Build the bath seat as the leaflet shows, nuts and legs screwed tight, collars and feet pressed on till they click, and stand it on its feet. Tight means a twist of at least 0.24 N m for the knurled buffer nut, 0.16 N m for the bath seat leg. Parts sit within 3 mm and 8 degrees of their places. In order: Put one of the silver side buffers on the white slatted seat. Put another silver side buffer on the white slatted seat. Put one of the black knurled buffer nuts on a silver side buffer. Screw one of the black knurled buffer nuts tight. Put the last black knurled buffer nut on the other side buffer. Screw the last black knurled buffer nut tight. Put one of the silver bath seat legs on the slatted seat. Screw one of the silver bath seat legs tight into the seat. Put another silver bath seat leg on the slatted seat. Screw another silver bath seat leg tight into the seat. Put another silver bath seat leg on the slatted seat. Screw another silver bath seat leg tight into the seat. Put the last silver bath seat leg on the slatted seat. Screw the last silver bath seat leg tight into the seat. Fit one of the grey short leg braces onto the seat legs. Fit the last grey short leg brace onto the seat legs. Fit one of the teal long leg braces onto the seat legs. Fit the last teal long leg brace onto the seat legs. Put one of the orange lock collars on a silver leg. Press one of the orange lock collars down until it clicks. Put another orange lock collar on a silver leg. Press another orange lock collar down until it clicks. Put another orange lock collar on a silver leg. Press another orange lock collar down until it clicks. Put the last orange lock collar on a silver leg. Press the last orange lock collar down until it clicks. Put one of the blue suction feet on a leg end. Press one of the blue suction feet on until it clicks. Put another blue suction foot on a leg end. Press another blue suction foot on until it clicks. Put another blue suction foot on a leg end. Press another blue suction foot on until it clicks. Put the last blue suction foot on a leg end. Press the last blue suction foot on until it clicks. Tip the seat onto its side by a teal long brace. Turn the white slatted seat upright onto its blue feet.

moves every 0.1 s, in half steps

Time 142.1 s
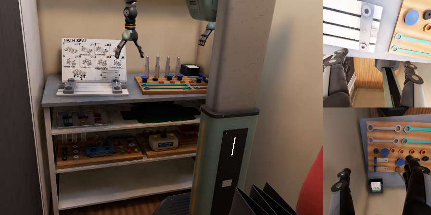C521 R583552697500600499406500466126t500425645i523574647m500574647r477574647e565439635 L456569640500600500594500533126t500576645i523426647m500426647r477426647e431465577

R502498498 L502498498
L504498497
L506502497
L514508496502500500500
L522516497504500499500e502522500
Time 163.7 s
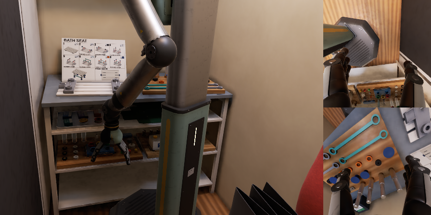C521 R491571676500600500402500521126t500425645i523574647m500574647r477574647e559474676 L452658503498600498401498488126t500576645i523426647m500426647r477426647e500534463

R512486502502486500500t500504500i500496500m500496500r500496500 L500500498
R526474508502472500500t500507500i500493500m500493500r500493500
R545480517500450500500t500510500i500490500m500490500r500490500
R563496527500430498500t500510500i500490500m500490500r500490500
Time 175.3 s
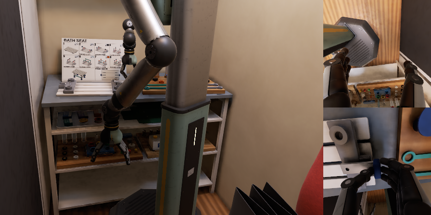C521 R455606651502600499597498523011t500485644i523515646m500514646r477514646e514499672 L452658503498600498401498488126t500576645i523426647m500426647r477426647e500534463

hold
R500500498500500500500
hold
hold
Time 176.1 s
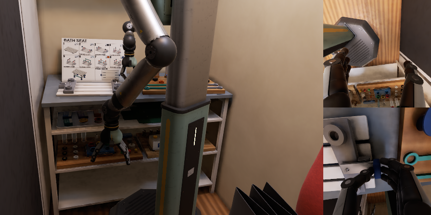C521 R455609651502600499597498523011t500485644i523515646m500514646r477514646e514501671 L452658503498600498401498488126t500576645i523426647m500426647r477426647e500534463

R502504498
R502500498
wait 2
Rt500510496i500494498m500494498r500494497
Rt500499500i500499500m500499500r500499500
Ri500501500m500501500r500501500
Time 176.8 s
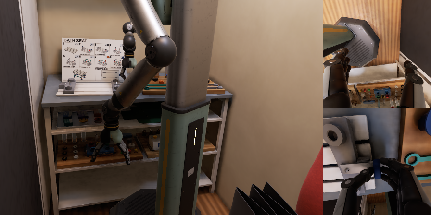C521 R455610651502600499597498523013t500484644i523515646m500515646r477515646e514501671 L452658503498600498401498488126t500576645i523426647m500426647r477426647e500534463

hold
Rt500500499i500501500m500501500r500501500
Rt500499500i500501500m500501500r500501500
Rt500495500i500505500m500505500r500505500
Rt500492500i500507500m500507500r500507500
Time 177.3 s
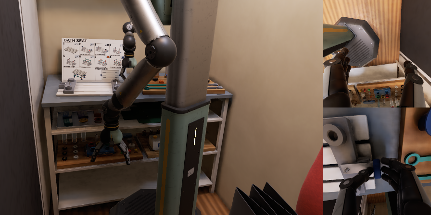C521 R455610651502600499597498523019t500481644i523518646m500518646r477518646e514501671 L452658503498600498401498488126t500576645i523426647m500426647r477426647e500534463

Ri500506500m500506500
Rt500496500
hold
hold
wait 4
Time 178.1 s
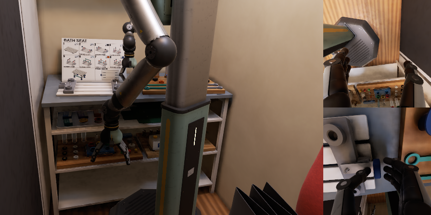C521 R455610651502600499597498523029t500476644i523523646m500523646r477523646e514501671 L452658503498600498401498488126t500576645i523426647m500426647r477426647e500534463

R502486498
R502466498500500502500
R509448507
R527438518500500502500
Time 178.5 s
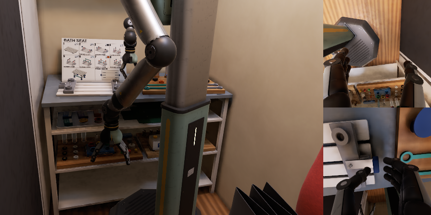C521 R456602652501600499597499523029t500476644i523523646m500523646r477523646e516498673 L452658503499600498401498488126t500576645i523426647m500426647r477426647e500534463

R547444529500500502500
R565460543
R579474551
R579486553
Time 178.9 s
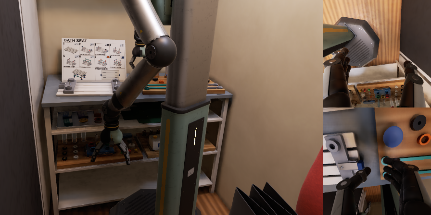C521 R470594662500600500597500523029t500476644i523523646m500523646r477523646e533491677 L452658503498600498401498488126t500576645i523426647m500426647r477426647e500534463

R579492553
R583494552
R583498550e576474494
R581502552
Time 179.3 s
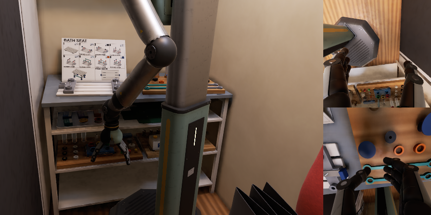C521 R488594674500600500597500523029t500476644i523523646m500523646r477523646e550486677 L452658503498600498401498488126t500576645i523426647m500426647r477426647e500534463

R577506551
R574514547
R558522536
R536528521
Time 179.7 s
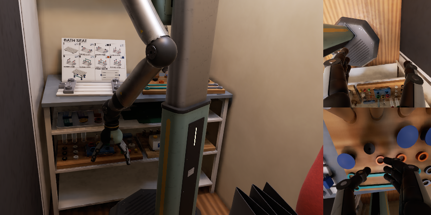C521 R502598684500600499597501523029t500476644i523523646m500523646r477523646e562484674 L453658503498600498401498488126t500576645i523426647m500426647r477426647e500534463

R516522510
R504508501
R500500498
hold
hold
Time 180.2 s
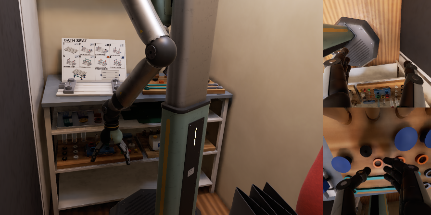C521 R503600685500600499597500523029t500476644i523523646m500523646r477523646e562485674 L452658503498600498401498488126t500576645i523426647m500426647r477426647e500534463

B498497501
B493487503
B488478505
R508498501500500500500 B487477505
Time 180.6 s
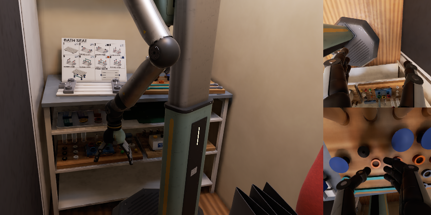C521 R506600686500600500597500524029t500476644i523523646m500523646r477523646e567485676 L457658504499600498401499488126t500576645i523426647m500426647r477426647e505534465

R510500502 B492487503
hold
hold
hold
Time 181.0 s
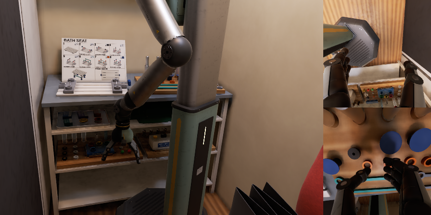C521 R511600688500600500597500524029t500476644i523523646m500523646r477523646e570485678 L463658505498600498401498487126t500576645i523426647m500426647r477426647e510534466

hold
hold
hold
hold
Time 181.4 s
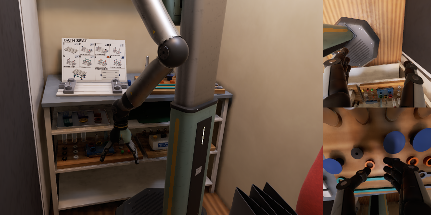C521 R510600688500600500597500524029t500476644i523523646m500523646r477523646e569485678 L462658505498600498401498487126t500576645i523426647m500426647r477426647e509534466

hold
hold
R507480503
R524464514
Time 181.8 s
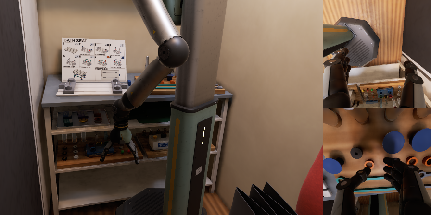C521 R511599688500600500597500524029t500476644i523523646m500523646r477523646e570484677 L462658505499600498401498487126t500576645i523426647m500426647r477426647e509534466

R547464531
R568472544
R577480553
R582486556
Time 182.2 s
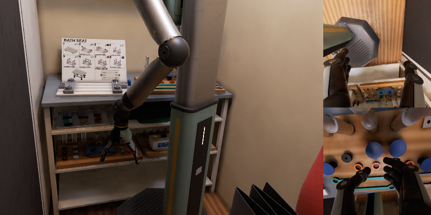C521 R524593698500600500597500524029t500476644i523523646m500523646r477523646e580480674 L462658505498600498401498487126t500576645i523426647m500426647r477426647e510534466

R579494555
R582498556 L500500498
R582500556
R583500556
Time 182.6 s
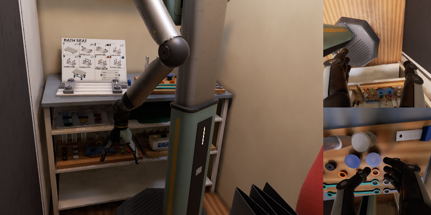C521 R542592711500600500597500524029t500476644i523523646m500523646r477523646e587478671 L462658505498600498401498487126t500576645i523426647m500426647r477426647e510534466

R582500556
R582500556
R580502557
R580508557
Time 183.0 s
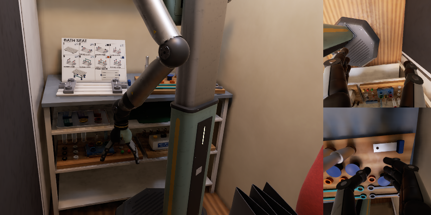C521 R560593724500600500597500524029t500476644i523523646m500523646r477523646e588478670 L462658505498600498401498487126t500576645i523426647m500426647r477426647e510534466

R577514553
R568520546
R548526533
R525528518
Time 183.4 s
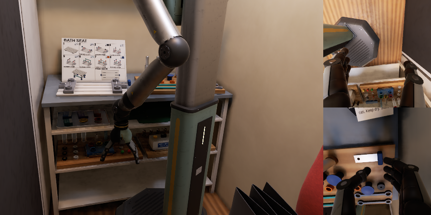C521 R574598735500600499597501524029t500476644i523523646m500523646r477523646e581483673 L462658505498600498401498487126t500576645i523426647m500426647r477426647e510534466

R511516506
hold
hold
hold
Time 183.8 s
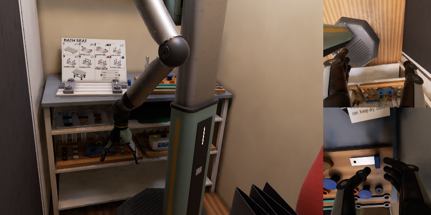C521 R575601736500600500597500524029t500476644i523523646m500523646r477523646e579485674 L462658505498600498401498487126t500576645i523426647m500426647r477426647e510534466

R502516498
R502534498e480516503
R499540496e476520504
R500536498502500500500
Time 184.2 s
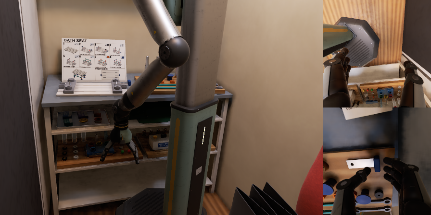C521 R576607736500600500597500524029t500476644i523523646m500523646r477523646e576488675 L462658505498600498401498487126t500576645i523426647m500426647r477426647e510534466

R501530496
R502522498
R500510498
hold
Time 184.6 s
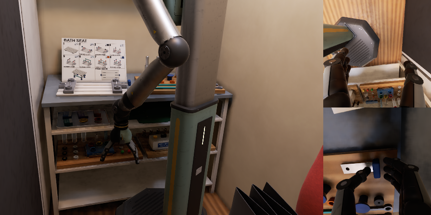C521 R576612736500600500597500524029t500476644i523523646m500523646r477523646e573493675 L462658505498600498401498487126t500576645i523426647m500426647r477426647e510534466

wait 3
Ri500499500m500499500r500499500
Rt500504500i500496500m500496500r500495500
Rt500507500i500492500m500492500r500492500
Rt500510500i500490500m500490500r500490500
